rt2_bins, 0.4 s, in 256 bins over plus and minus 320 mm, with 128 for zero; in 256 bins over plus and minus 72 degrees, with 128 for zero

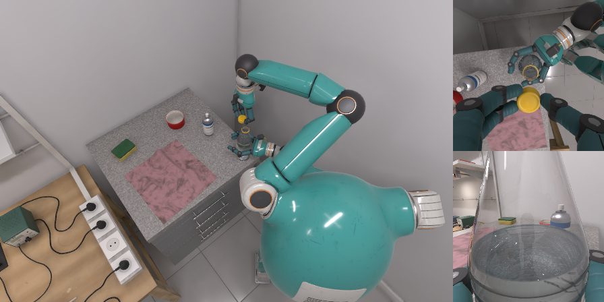R 350 331 968, 19 98 -4, 98 -19 1, 40, tips 0 -32 145, 12 25 146, -12 25 146. L 336 295 1156, 1 1 -100, -81 -58 -1, 23, tips 0 22 146, 12 -15 146, -12 -19 145. Camera -299 286 1925, 53 6 -85, 10 -99 -1

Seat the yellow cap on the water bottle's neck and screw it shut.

0 128 128 128 128 128 128 199 128 130 128 128 128 128 128 126 128 128 127 124 128 128 128 240 128 128 128 128 128 128 128 128 128
